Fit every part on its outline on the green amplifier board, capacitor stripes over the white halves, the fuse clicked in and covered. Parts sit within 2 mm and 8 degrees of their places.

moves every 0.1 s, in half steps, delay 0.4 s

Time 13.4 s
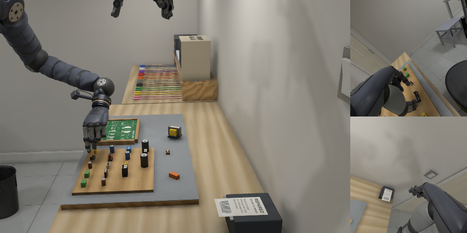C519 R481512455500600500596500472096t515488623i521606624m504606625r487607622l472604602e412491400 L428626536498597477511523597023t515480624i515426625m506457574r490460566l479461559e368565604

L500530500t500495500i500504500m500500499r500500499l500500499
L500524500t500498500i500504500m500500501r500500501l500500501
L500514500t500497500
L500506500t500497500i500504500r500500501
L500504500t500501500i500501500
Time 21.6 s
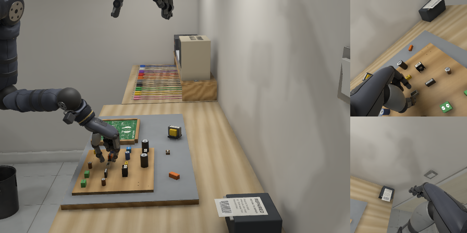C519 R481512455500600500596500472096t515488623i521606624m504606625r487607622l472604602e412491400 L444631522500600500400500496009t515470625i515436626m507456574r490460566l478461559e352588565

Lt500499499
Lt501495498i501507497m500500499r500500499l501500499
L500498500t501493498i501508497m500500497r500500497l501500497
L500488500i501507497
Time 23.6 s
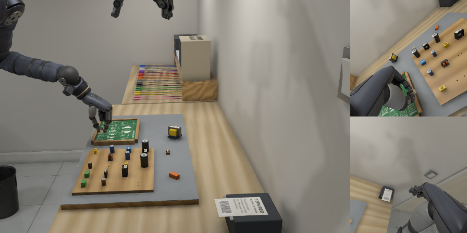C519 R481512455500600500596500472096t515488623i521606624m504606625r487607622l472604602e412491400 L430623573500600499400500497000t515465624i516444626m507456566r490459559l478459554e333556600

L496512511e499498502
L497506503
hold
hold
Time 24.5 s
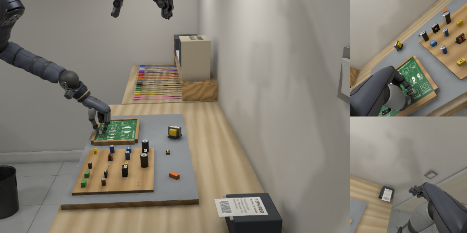C519 R481512455500600500596500472096t515488623i521606624m504606625r487607622l472604602e412491400 L427630586500600500400500497000t515465624i516444626m507456566r490459559l478459554e332549604

L500508500
L502508501
L500506500
hold
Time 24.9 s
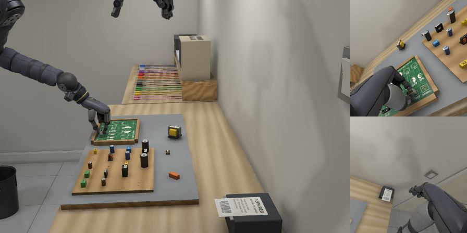C519 R481512455500600500596500472096t515488623i521606624m504606625r487607622l472604602e412491400 L427631586503600502400503491000t515465624i516444626m507456566r490459559l478459554e329554599

L498500499
hold
Lt502496499i501504499
L501502502t500499500i500502500
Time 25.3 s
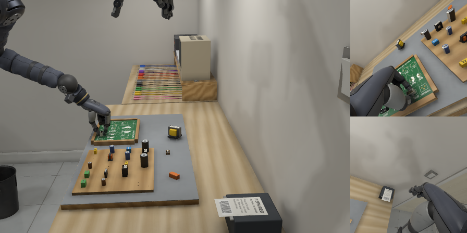C519 R481512455500600500596500472096t515488623i521606624m504606625r487607622l472604602e412491400 L427633586503600502400503491000t515465624i516444626m507456566r490459559l478459554e329555598

L499504502498498499500t500501500i500499500
L500504500t499502500i499498500
L500504500498500499500t500504500i500497500
Lt500505500i500496500
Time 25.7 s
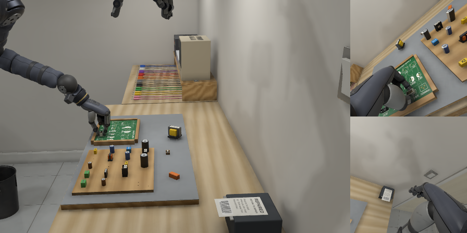C519 R481512455500600500596500472096t515488623i521606624m504606625r487607622l472604602e412491400 L427633586503600502400503491000t515465624i516444626m507456566r490459559l478459554e329555598

L498502499i499496499
L499492498t500505501i499496500
L502478494
L513456472t500501500i500498500m500500502r500500502l500500501
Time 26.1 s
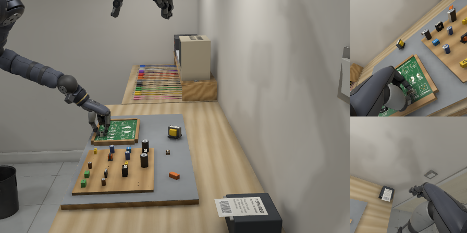C519 R481512455500600500596500472096t515488623i521606624m504606625r487607622l472604602e412491400 L428633586504600500400504491003t515467624i516442626m507456566r490459559l478459554e329555598

L524442449499500502500i500497500m500501504r500500503l500500502
L538454424499502502500i500498500m500502504r500500503
L545476407t500499500m500501504r500500503l500500502e550560482
L549490400499502502500e559572470
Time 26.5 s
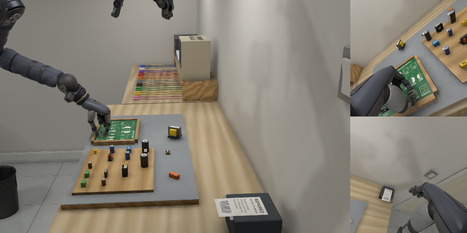C519 R481512455500600500596500472096t515488623i521606624m504606625r487607622l472604602e412491400 L428630585503600500400503491009t515471625i515438626m507456566r490459559l478459554e329554599

L549496400499504502500r500500502l500500502
L547500400m500499502r500500502
L547502400499502502500
L547502400499502502500r500501501l501501502
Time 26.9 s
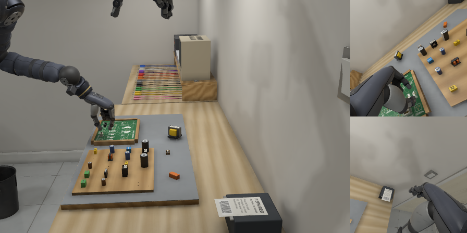C519 R481512455500600500596500472096t515488623i521606624m504606625r487607622l472604602e412491400 L436622568502600500400502492009t515470624i515436626m507458571r490459563l478460557e338566594

L547504401500504500500
L545512407l501501501
L541518414499502502500
L531522432499502502500
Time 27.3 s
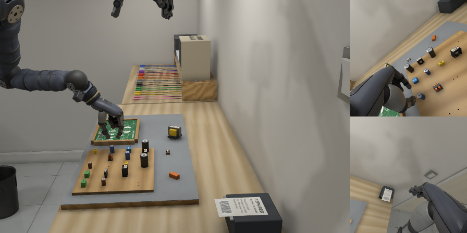C519 R481512455500600500596500472096t515488623i521606624m504606625r487607622l472604602e412491400 L447622546501600500400501494009t515470624i515436626m507457573r490459566l478460558e353581582

L520520454
L511514478
L504508493
hold
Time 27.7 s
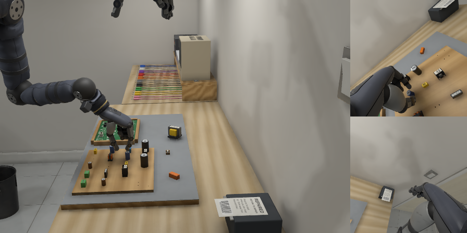C519 R481512455500600500596500472096t515488623i521606624m504606625r487607622l472604602e412491400 L456625527500600500400500496009t515470624i515436626m507457574r490460566l479461560e365589568

hold
hold
L498508499
L498516499
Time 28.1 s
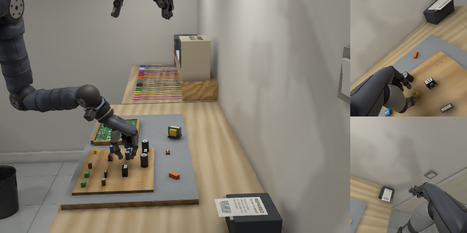C519 R481512455500600500596500472096t515488623i521606624m504606625r487607622l472604602e412491400 L458627522500600500400500496009t515470624i515436626m507457574r490460566l479461560e367590565

L500522500
L500524500t500496500i500505500
L500522500t500495500i500506500
L500514500i500506500
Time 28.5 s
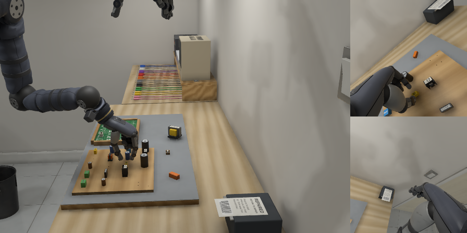C519 R481512455500600500596500472096t515488623i521606624m504606625r487607622l472604602e412491400 L458629522500600500400500496009t515470624i515436626m507457574r490460566l479461560e366590565

Lt500496500i501506500
Lt500496500i501506500
Lt500496500i501506499
L498500499t501497499i501506498l500500499
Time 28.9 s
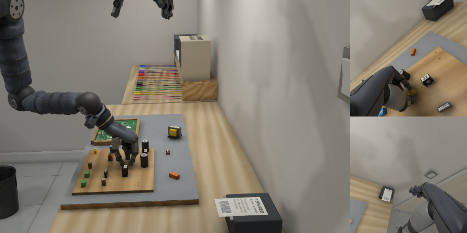C519 R481512455500600500596500472096t515488623i521606624m504606625r487607622l472604602e412491400 L459634522500600500400500496001t515465624i516442626m507457574r490460566l479461560e366590565

L498490499t501494498i501507497m500500497r500500497l500500497
L499476502
L498452512i501506498m500500497r500500497l501500497e509494519
L494436525m500500497r500500497
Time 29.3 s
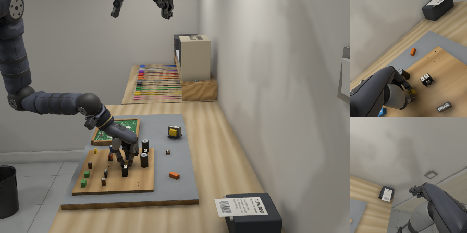C519 R481512455500600500596500472096t515488623i521606624m504606625r487607622l472604602e412491400 L458633522500600500400500496000t515465625i516444626m507457574r490460566l479461559e366590565

L487450557m500500497l500499498
L480476586
L477492604m500499498r500499498l500499498
L475496609
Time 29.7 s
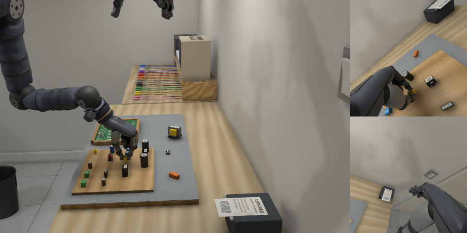C519 R481512455500600500596500472096t515488623i521606624m504606625r487607622l472604602e412491400 L458624525500600500400500496000t515464625i516444626m507457570r490460562l479461556e366589568

L474500611
L475500609r499499499
L473500609
L473500609
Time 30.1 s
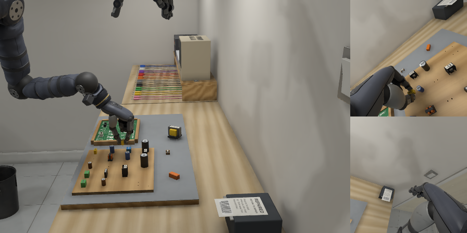C519 R481512455500600500596500472096t515488623i521606624m504606625r487607622l472604602e412491400 L453621546500600500400500496000t515464625i516444626m507456567r490460560l479459554e358581584

L474500611
L474500611
L474504611502500501500
L475508609
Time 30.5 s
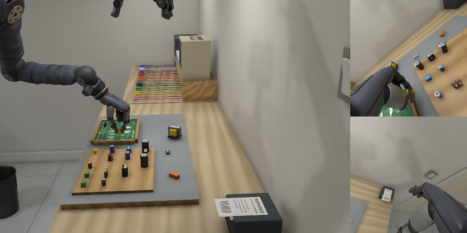C519 R481512455500600500596500472096t515488623i521606624m504606625r487607622l472604602e412491400 L447621569500600500400500496000t515464625i516444626m507456567r490459559l479459553e347567598

L475518608e480460517
L475528603e480492496
L477534587e486514485
L484534566e497512491
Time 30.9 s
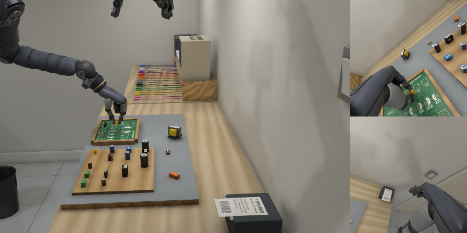C519 R481512455500600500596500472096t515488623i521606624m504606625r487607622l472604602e412491400 L441622593500600500400500496000t515464625i516444626m507456567r490459559l479459553e341552607

L490524541e502504499
L494512519500500500500
L498504506
hold
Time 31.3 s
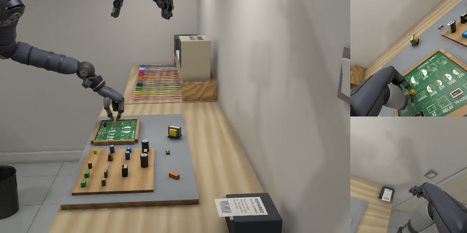C519 R481512455500600500596500472096t515488623i521606624m504606625r487607622l472604602e412491400 L437628612500600500400500496000t515464625i516444626m507456567r490459559l479459553e339552606

hold
hold
hold
L500502500499496502500
